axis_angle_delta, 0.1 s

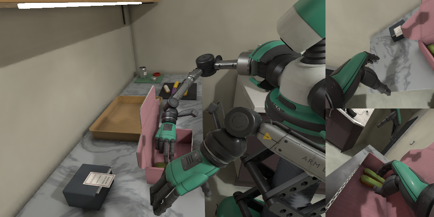R 497 -3 46, 9 41 -91, 19 89 41, 37, tips 14 20 124, 24 72 126, 6 72 126, -10 41 62, -22 40 56. L 485 257 183, 1 0 -100, -100 -5 -1, 96, tips 15 12 123, 21 -106 124, 4 -106 125, -13 -107 122, -28 -104 102. Base. Camera 523 535 564, -2 -88 -48, -100 5 -5

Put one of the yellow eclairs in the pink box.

right position: -0.6 -1.6 4.6; rotation: -0.01 0.03 -1.00 0.5; gripper: 5.6; thumb: 0.1 -1.0 0.0; index: -0.1 1.1 0.0; middle: 0.0 1.0 0.0; ring: 0.0 -0.1 0.3; little: 0.0 0.0 0.2
left position: 0.0 0.0 0.0
base: 0.0 0.0 0.0
